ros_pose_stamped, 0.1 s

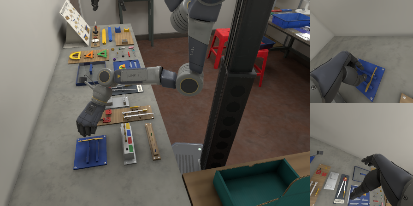R 427 -43 469, 0 0 -100, 100 0 0, 96, tips 15 -12 123, 21 106 124, 4 106 125, -13 107 122, -28 104 102. L 493 272 80, 15 -1 -99, -40 -92 -5, 5, tips 15 -32 124, 15 -61 126, 7 -44 74, -9 -40 66, -22 -39 59. Base. Camera 187 850 700, 5 -78 -62, -100 -7 0
right_pose: {position: {x: 0.4266, y: -0.0428, z: 0.4688}, orientation: {x: 0.707, y: 0.707, z: -0.001, w: 0.000}}
right_gripper: {position: 0.0960}
right_thumb: {thumb_x: 0.0149, thumb_y: -0.0120, thumb_z: 0.1231}
right_index: {index_x: 0.0211, index_y: 0.1056, index_z: 0.1242}
right_middle: {middle_x: 0.0039, middle_y: 0.1063, middle_z: 0.1253}
right_ring: {ring_x: -0.0126, ring_y: 0.1067, ring_z: 0.1216}
right_little: {little_x: -0.0282, little_y: 0.1043, little_z: 0.1022}
left_pose: {position: {x: 0.4934, y: 0.2718, z: 0.0798}, orientation: {x: -0.976, y: 0.204, z: -0.076, w: 0.011}}
left_gripper: {position: 0.0048}
left_thumb: {thumb_x: 0.0149, thumb_y: -0.0323, thumb_z: 0.1241}
left_index: {index_x: 0.0154, index_y: -0.0606, index_z: 0.1260}
left_middle: {middle_x: 0.0066, middle_y: -0.0436, middle_z: 0.0741}
left_ring: {ring_x: -0.0095, ring_y: -0.0404, ring_z: 0.0657}
left_little: {little_x: -0.0215, little_y: -0.0394, little_z: 0.0593}
base: {forward: 0.0000, left: 0.0000, turn_left: 0.000}

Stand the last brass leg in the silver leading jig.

right_pose: {position: {x: 0.4268, y: -0.0428, z: 0.4686}, orientation: {x: 0.707, y: 0.707, z: -0.001, w: 0.000}}
left_pose: {position: {x: 0.5068, y: 0.2688, z: 0.0740}, orientation: {x: -0.994, y: 0.025, z: -0.106, w: 0.015}}
left_gripper: {position: 0.0046}
left_index: {index_x: 0.0153, index_y: -0.0607, index_z: 0.1260}
left_middle: {middle_x: 0.0065, middle_y: -0.0436, middle_z: 0.0743}
left_ring: {ring_x: -0.0095, ring_y: -0.0404, ring_z: 0.0658}
left_little: {little_x: -0.0212, little_y: -0.0394, little_z: 0.0588}
base: {forward: 0.0001, left: 0.0000, turn_left: 0.000}
